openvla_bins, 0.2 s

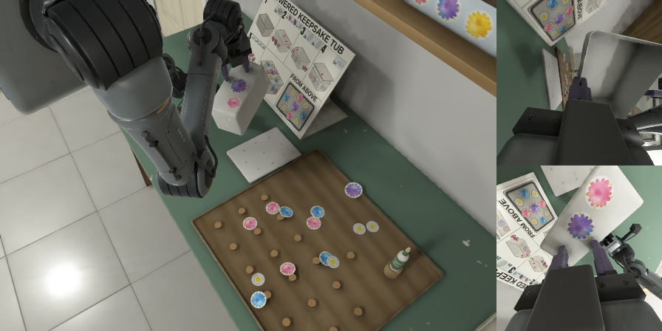R -35 -256 1035, 10 35 93, -91 42 -6, 48. L -43 -184 1161, 87 36 -34, -19 -38 -90, 2. Base. Camera 923, -1 -59 -81

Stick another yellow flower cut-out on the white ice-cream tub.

128 126 120 128 128 128 130 128 128 128 128 128 128 1 128 128 128
